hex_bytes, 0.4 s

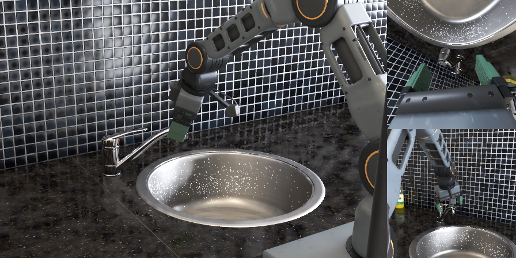R -20 483 1417, -29 91 30, -19 26 -95, 94. Camera 635, 1 33 94, 100 -2 0

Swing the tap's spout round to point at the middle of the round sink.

769806496800800800000
